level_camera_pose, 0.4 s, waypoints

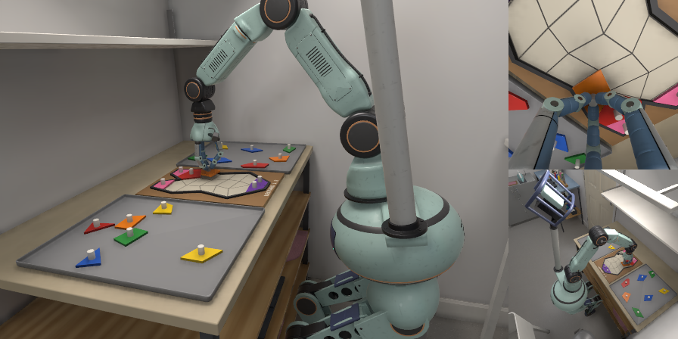R -167 354 1089, 2 100 1, -100 2 1, 8, tips 0 -12 146, 10 6 146, -11 6 146. Base. Camera 404, -1 33 95, 100 4 0
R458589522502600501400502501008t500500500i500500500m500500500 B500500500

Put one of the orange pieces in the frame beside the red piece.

R459591523502600502400502502000t500515492i481491488m518488487
